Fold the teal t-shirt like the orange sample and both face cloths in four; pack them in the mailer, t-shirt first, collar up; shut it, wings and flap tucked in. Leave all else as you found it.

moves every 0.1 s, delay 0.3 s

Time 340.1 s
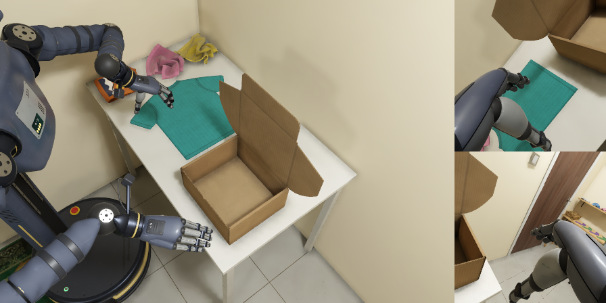C554 R474722348542589517590462478096t515488623i521606624m504606625r487607622l472604602e376679280 L436731463500600498404500473096t515512623i521394624m504394625r487393622l472396602e388709531

R476502547494485512500
R475500543493483511500e537528532
R475498538493483509500e534524532
R475497532493483507500e530517530
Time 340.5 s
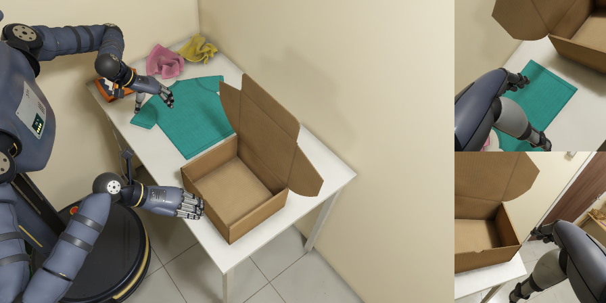C554 R465726370521597515598479496096t515488623i521606624m504606625r487607622l472604602e392697289 L436731463500600498404500473096t515512623i521394624m504394625r487393622l472396602e388709531

R477496527493484506500e526512527
R480495521494486505500e522508524
R483496516495489503500e518506520
R487497511496491502500e513504516
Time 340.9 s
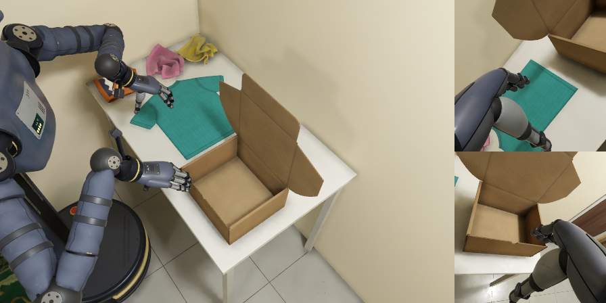C554 R454725386506600507597493523096t515488623i521606624m504606625r487607622l472604602e405706300 L436731463500600498404500473096t515512623i521394624m504394625r487393622l472396602e388709531

R491498507497494501500e509503511
hold
R497501500
hold
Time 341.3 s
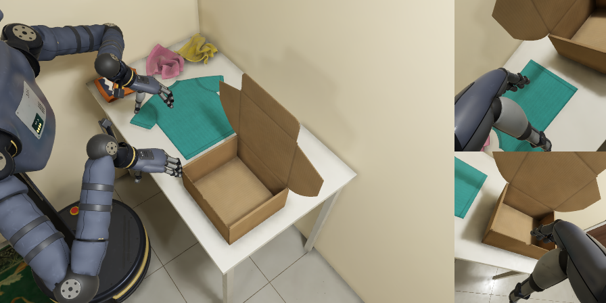C554 R448723392500600500592499539096t515488623i521606624m504606625r487607622l472604602e412708308 L436731463500600498404500474096t515512623i521394624m504394625r487393622l472396602e388709531

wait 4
R498501499
hold
R498501499
hold
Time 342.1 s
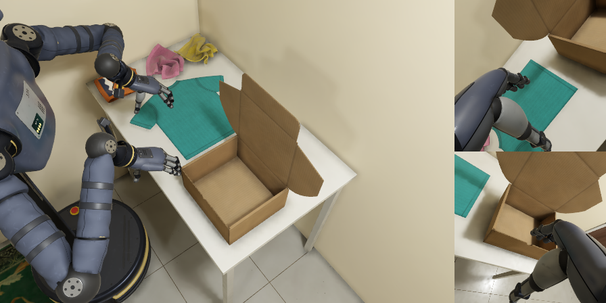C554 R447723392500600500592500539096t515488623i521606624m504606625r487607622l472604602e413708309 L436731463500600498404500473096t515512623i521394624m504394625r487393622l472396602e388709531

hold
B500500499
B500500492
B500500478
R498500498 B500500462
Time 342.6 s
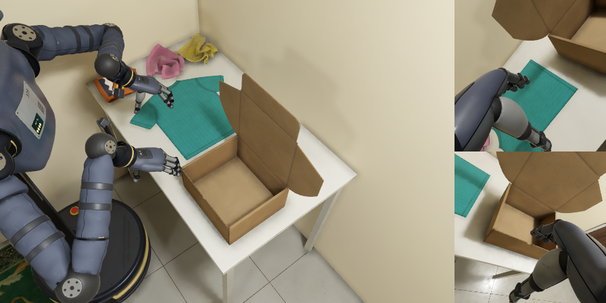C554 R447723392500600500592500539096t515488623i521606624m504606625r487607622l472604602e412708309 L436731463500600498404500473096t515512623i521394624m504394625r487393622l472396602e388709531

L499500497 B500500448
L499500496 B500500438
R498501498 B500500432
B501500430
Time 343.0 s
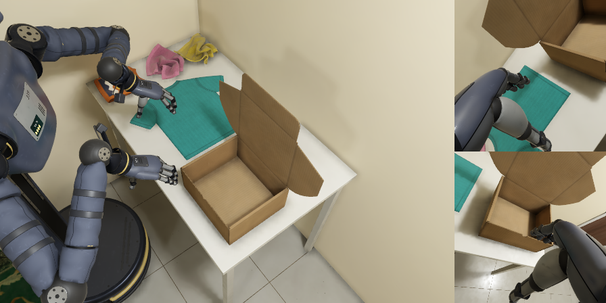C554 R445723386500600500594500534096t515488623i521606624m504606625r487607622l472604602e406708304 L438731458500600498402500479096t515512623i521394624m504394625r487393622l472396602e394709527

B501500430
B501500434
B501500442
B501500452
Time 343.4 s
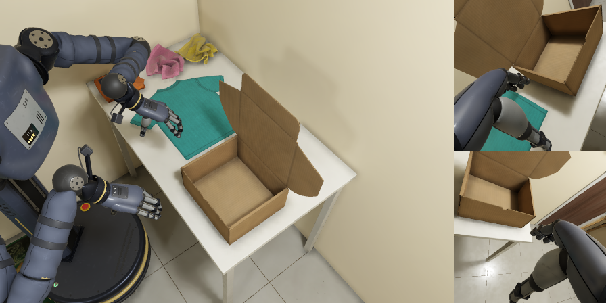C554 R436723360500600500599500512096t515488623i521606624m504606625r487607622l472604602e382708291 L445731432500600498400500502096t515512623i521394624m504394625r487393622l472396602e416709512

B500500465
R499500502 B500500481
L498501502 B503500495
R500500502 L499501503 B514500501
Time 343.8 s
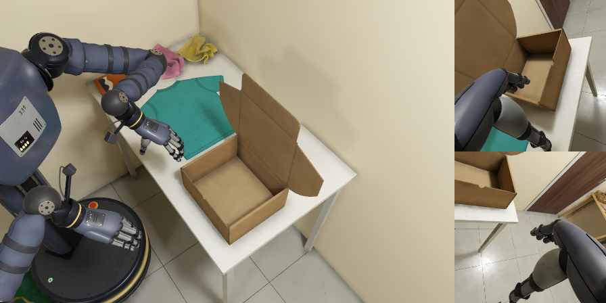C554 R426723344500600500600500495096t515488623i521606624m504606625r487607622l472604602e360708284 L447731412500600499402500518096t515512623i521394624m504394625r487393622l472396602e432709496

R501501501 B529500501
B543500500
R505504495501500501500 B551500500
B554500500
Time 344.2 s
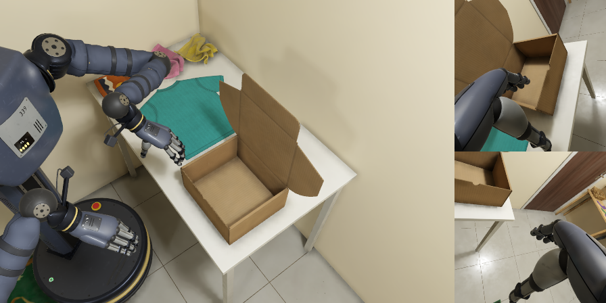C554 R427722342501600499600499493096t515488623i521606624m504606625r487607622l472604602e358708283 L449731410500600498402501520096t515512623i521394624m504394625r487393622l472396602e437709492

B551500500
B542500499
L495499501 B529500499
B513500500
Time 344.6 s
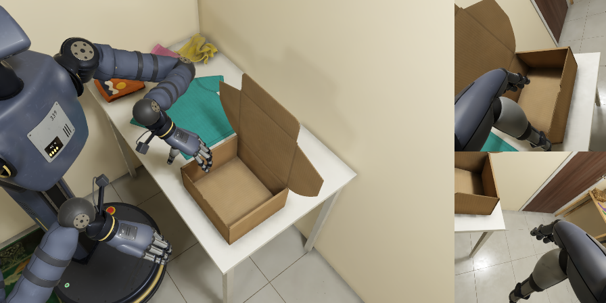C554 R447723336500600500600500493096t515488623i521606624m504606625r487607622l472604602e376708276 L469732405499600498402500520096t515512623i521394624m504394625r487393622l472396602e457710483

B501500505
B497500514
B498500524
B500500534
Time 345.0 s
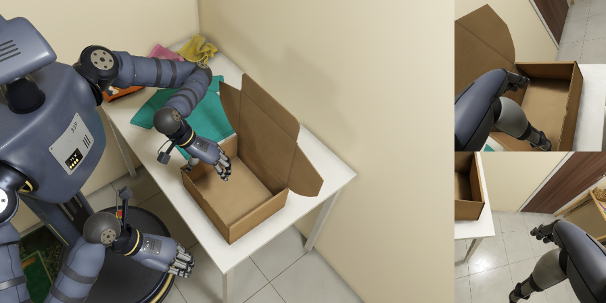C554 R461724329499600501600501493096t515488623i521606624m504606625r487607622l472604602e390708272 L483732398499600499402499520096t515512623i521394624m504394625r487393622l472396602e470709481

R509506496 L508505496 B500500543
B501500552
R495500502500499500500 B501500560
R491496505 B500500566
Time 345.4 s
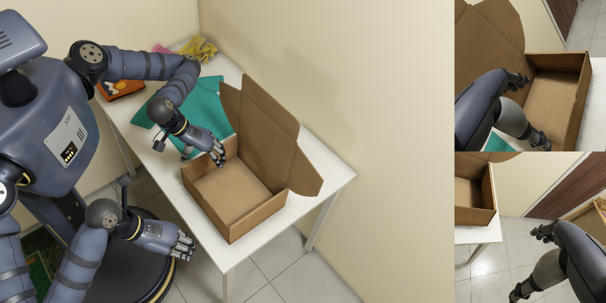C554 R463723339500600500600500501096t515488623i521606624m504606625r487607622l472604602e398708274 L480731409500600498401500512096t515512623i521394624m504394625r487393622l472396602e464709487

L495499504 B500500571
B500500575
B500500578
B500500580
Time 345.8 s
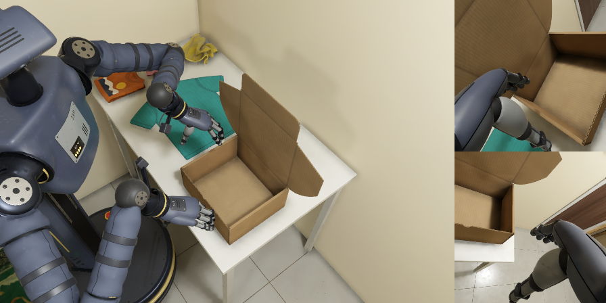C554 R473723355500600500598500518096t515488623i521606624m504606625r487607622l472604602e420708282 L478731427500600499400500497096t515512623i521394624m504394625r487393622l472396602e447709503

R497500500 B501500580
B500500580
B500500578
B500500574
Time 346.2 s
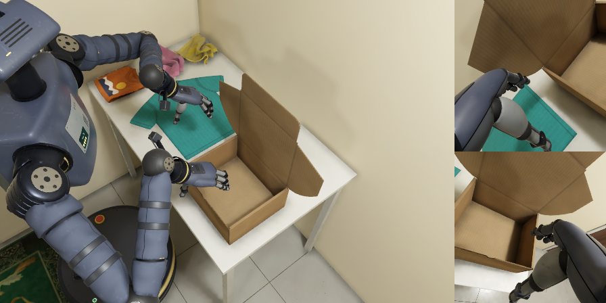C554 R482723384500600500590500543096t515488623i521606624m504606625r487607622l472604602e447708298 L468731455500600499404500470096t515512623i521394624m504394625r487393622l472396602e421709520

B500500568
B500500562
B500501556
B499501548
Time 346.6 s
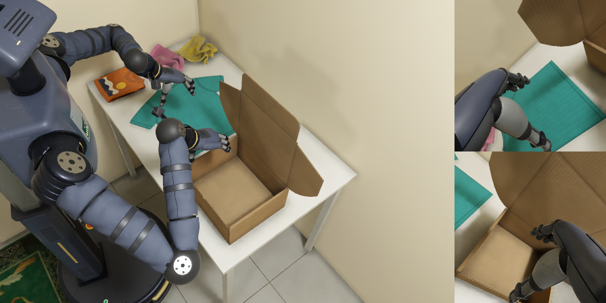C554 R483723409500600500580500561096t515488623i521606624m504606625r487607622l472604602e469708320 L455731475501600498413500452096t515512623i521394624m504394625r487393622l472396602e392709529

B499501538
R505502500 B500501529
L503501500 B501501520
B500501510
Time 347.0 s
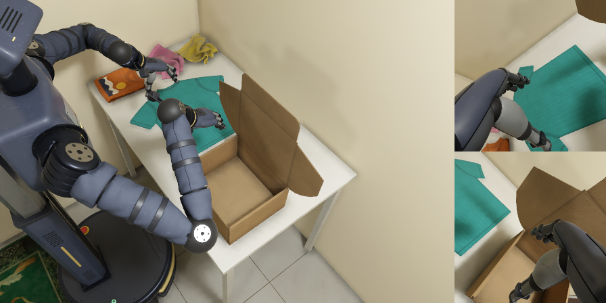C554 R478723430500600500567500574096t515488623i521606624m504606625r487607622l472604602e482709339 L439731490501600499423500436096t515512623i521394624m504394625r487393622l472396602e370709532

R498499498 L499499498
hold
hold
R501500501500501500500
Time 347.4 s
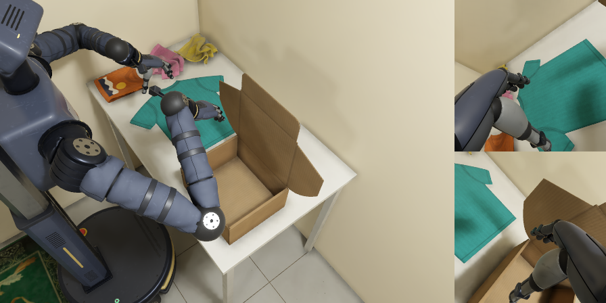C554 R478723436500600500563500578096t515488623i521606624m504606625r487607622l472604602e486709347 L435732494501600499426500432096t515512623i521394624m504394625r487393622l472396602e362709532

R500500501
hold
hold
hold
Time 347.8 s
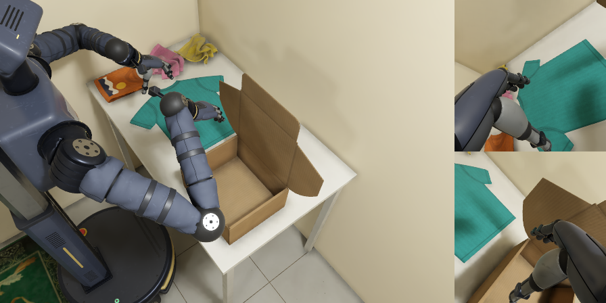C554 R478723435500600500564500577096t515488623i521606624m504606625r487607622l472604602e486709346 L435732493501600499426500432096t515512623i521394624m504394625r487393622l472396602e362709532

hold
R496503505t500501501i500499501m500498500r500498500l500499501 L496504501t500499500i500501500m500502500r500502500l500501501 B500500500
R491506511t500510501i500490501m500490500r500490500l500493504 L490507501t500490501i500510501m500510500r500510500l500507504
R487509515t500511501i500487501m500488500r500488500l500492504 L487510502500501500500t500489501i500513501m500512500r500512500l500508504
